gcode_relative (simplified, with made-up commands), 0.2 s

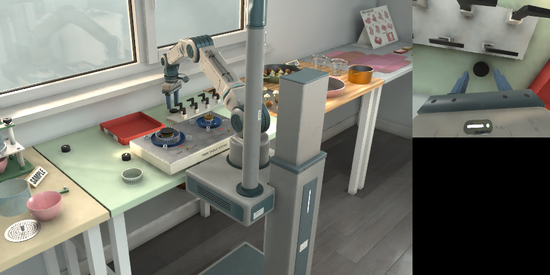R 702 -161 42, -1 0 -100, -34 94 0, 58. Base. Camera -801 1013 795, 66 -61 -44, -69 -73 -1

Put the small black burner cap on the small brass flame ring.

G91 G1 X-0.3 Y-0.4 Z-9.3
